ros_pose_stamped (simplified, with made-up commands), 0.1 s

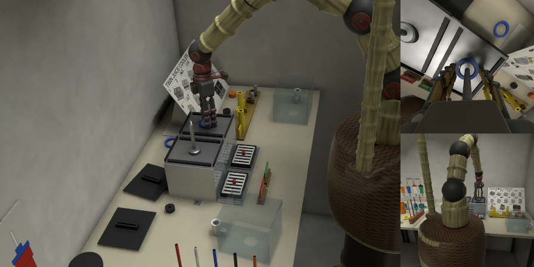R 583 324 181, 0 0 -100, 96 -27 0, 62. Base. Camera -666 1104 1164, 70 -42 -58, -57 -82 -10
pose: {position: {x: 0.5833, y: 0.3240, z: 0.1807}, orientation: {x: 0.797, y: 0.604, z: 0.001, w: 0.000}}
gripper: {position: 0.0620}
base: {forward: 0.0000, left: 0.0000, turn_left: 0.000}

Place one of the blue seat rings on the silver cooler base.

pose: {position: {x: 0.5833, y: 0.3244, z: 0.1747}, orientation: {x: 0.798, y: 0.603, z: 0.001, w: 0.001}}
gripper: {position: 0.0592}
base: {forward: 0.0001, left: 0.0001, turn_left: 0.000}
